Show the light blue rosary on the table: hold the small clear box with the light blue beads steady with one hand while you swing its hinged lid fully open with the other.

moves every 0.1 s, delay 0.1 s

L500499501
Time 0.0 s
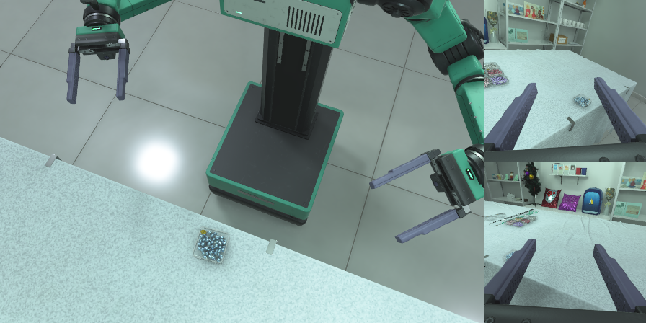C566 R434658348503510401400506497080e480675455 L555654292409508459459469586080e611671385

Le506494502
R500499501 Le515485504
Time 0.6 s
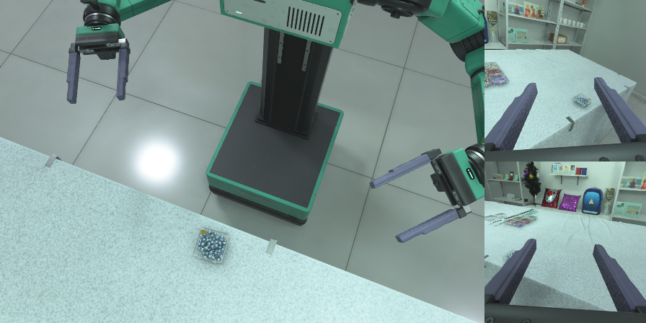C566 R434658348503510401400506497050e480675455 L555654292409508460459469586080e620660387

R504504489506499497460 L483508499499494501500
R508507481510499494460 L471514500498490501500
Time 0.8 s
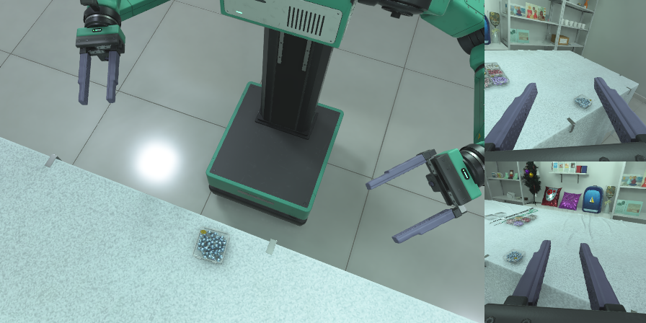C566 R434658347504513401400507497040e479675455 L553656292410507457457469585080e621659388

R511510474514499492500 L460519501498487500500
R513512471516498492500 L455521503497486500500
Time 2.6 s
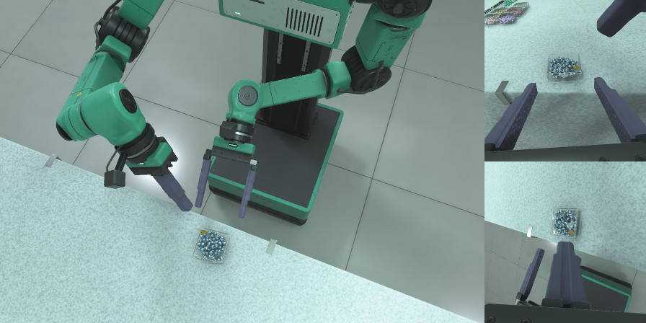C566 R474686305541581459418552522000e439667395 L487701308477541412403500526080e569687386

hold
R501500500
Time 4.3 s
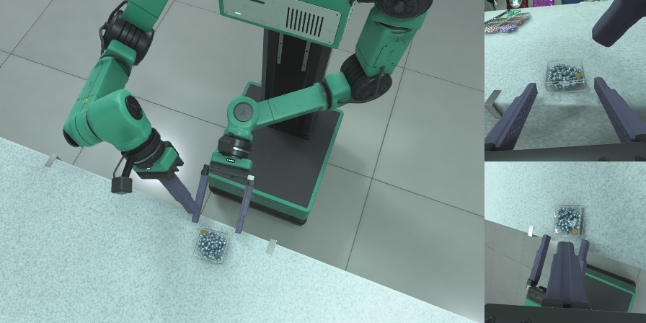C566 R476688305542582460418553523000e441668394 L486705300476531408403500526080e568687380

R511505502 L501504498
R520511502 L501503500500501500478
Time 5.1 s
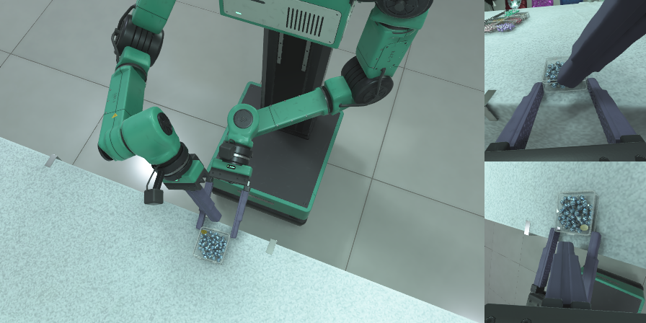C566 R487701304542582460418553523000e446673395 L486707298475530408404500526061e568687378

hold
hold
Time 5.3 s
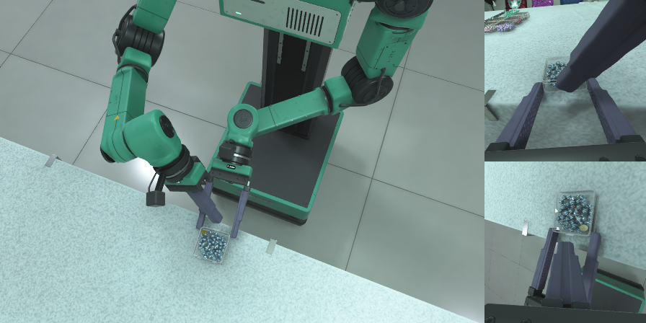C566 R487701304542582460418553523000e446673395 L486707298475531408404500526061e568687378

hold
L500500501500500500500
R500504499
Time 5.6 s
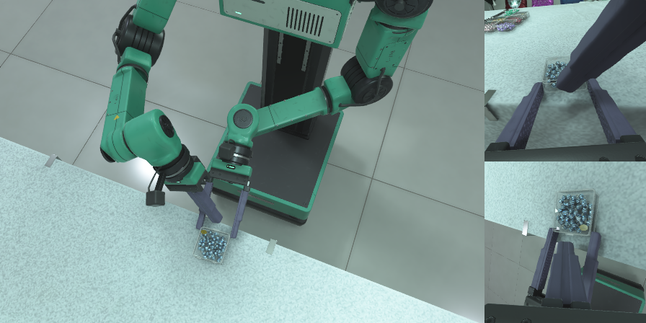C566 R486701304542582460418553523000e446673395 L486707298475531408404500526061e568687378

R500512496
R500513494
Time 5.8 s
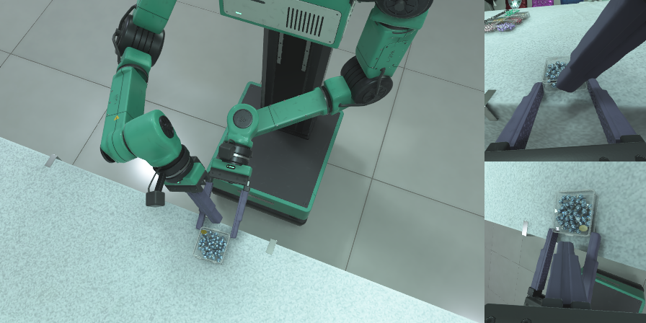C566 R486702303542582460418553523000e446673395 L486707298475530408403500526061e568687378

R499505492499500500500
R499498494
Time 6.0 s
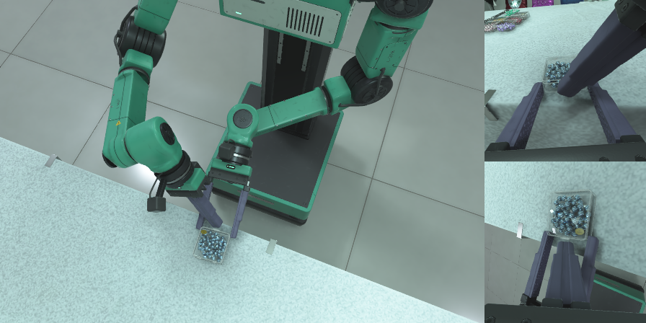C566 R486705302542582460418553523000e447673395 L486707298475531408403500526061e568687378

R499492496
R499488496
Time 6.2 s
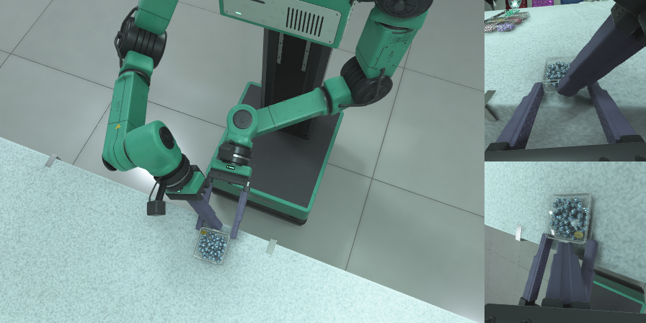C566 R486705301542582460418553522000e447673394 L485707298475530408403500526061e568687378

R499485497
R499481494 L501501502
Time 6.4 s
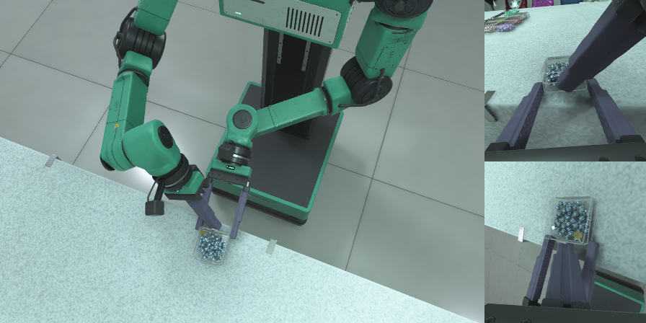C566 R486704300542582460418553522000e447672393 L485707298475530408403500526061e568687378

R498479492
R497483488
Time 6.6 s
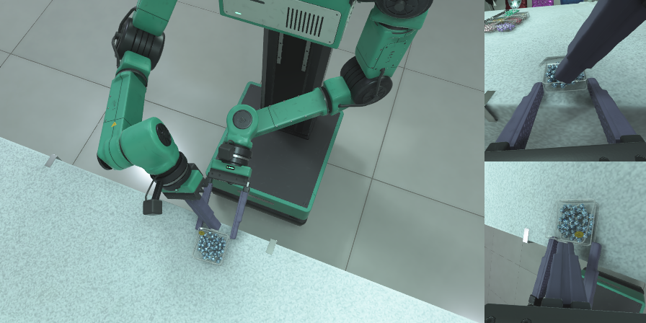C566 R486700299542581460418553522000e446671391 L485707298475530408403500526061e568687378

R496485482
R495488478
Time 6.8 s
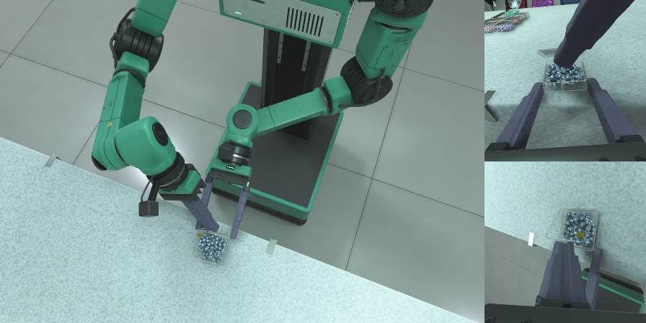C566 R485696297542581459418553522000e446669389 L485707298475530408404500526061e568687378

R493491475
R492494474e510487479
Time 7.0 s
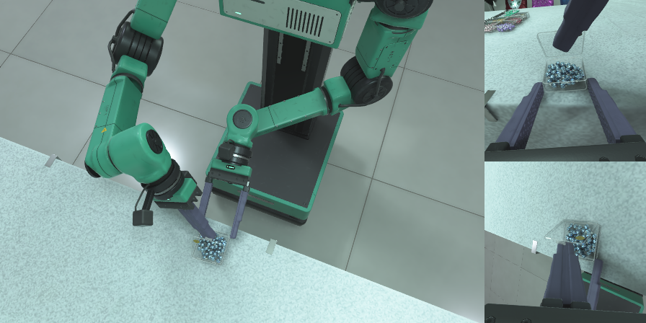C566 R484694292542581460418553522000e447666384 L485707298475530408404500526061e568687378

R493497474
R494502476
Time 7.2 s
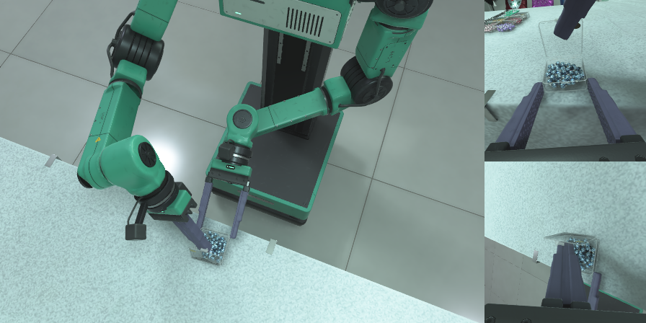C566 R482693286542581460418553522000e449663379 L485707298475530408403500526061e568687378

R494508478
R495512481
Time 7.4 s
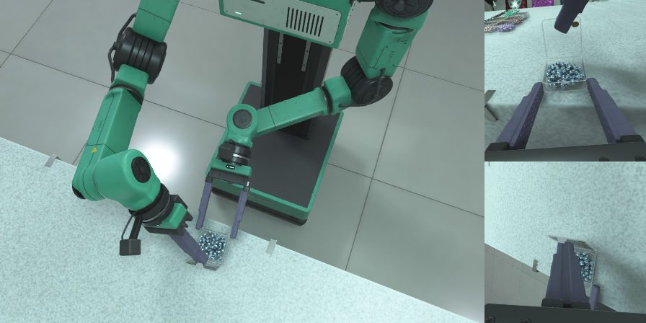C566 R480693281542581460418553522000e451660375 L485707298475530408404500526061e568686378

R496515486
R497514491
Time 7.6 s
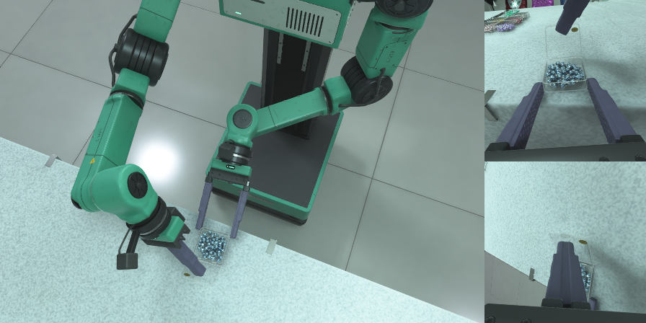C566 R479696276542581460418553522000e453657372 L485707298475530408403500526061e568686378

R498511495
R499507498
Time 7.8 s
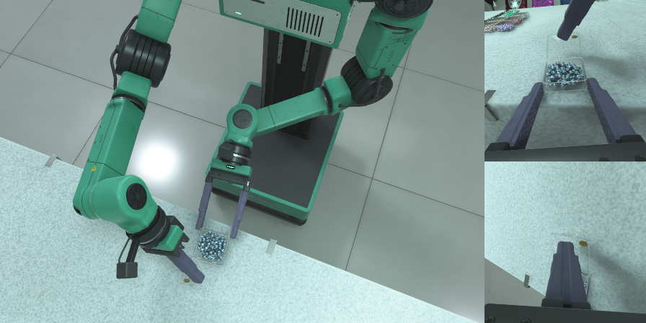C566 R478700274542581460418553522000e455656370 L485707298475530408404500526061e568686378

R500504499
R500502500
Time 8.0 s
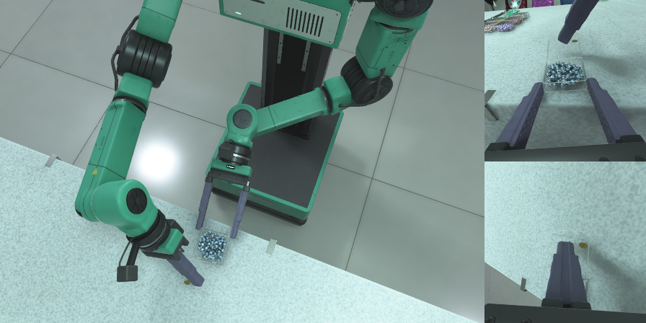C566 R478701273542581460418553522000e455656370 L485707298475530408404500526061e568686378

hold
hold
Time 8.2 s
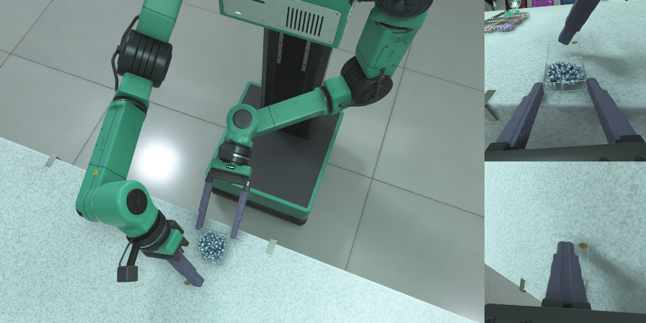C566 R478701273542581459418553522000e455655370 L485707298475530408403500526061e568686378

R498486502
R494470504 L501500501501500500519
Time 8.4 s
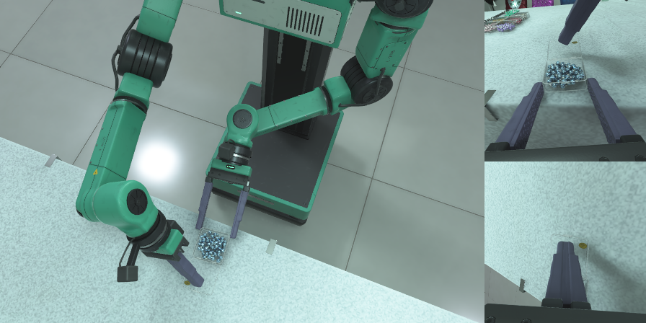C566 R478701273542581460418553522000e455655370 L485707298475530408404500526061e568686378

R488458506
R483455506500500500540
